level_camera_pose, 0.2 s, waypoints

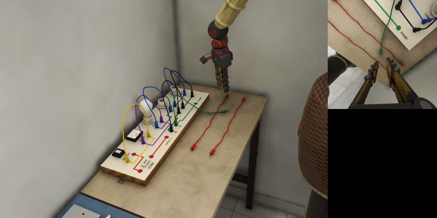R 207 742 1269, 11 99 5, -32 -1 95, 25. Base. Camera 878, -5 55 83, 100 9 0
R552685567511599505468499595025 B500500500

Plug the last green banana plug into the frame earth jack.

R553692569510600502486500599025
